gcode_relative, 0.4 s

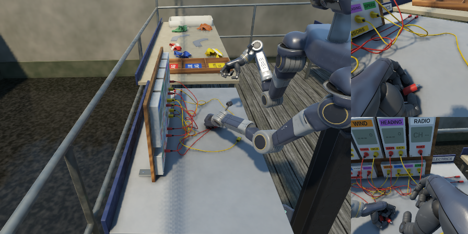R 300 -456 243, 24 57 -79, 94 -34 3, 15, tips 17 26 106, 17 68 108, 6 43 74, -10 40 66, -22 39 60. L 366 -364 -2, -36 -46 -81, -74 67 -4, 12, tips 18 -28 106, 17 -66 108, 6 -43 74, -10 -40 66, -21 -39 60. Base. Camera 533 859 809, 5 -85 -53, -100 -4 -3

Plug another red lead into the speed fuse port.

T2 G91 G1 X2.1 Y2.7 Z6.9 A0.0 B0.0 C0.0 S11.3
T2 M100 (thumb) -1.2 0.0 0.3
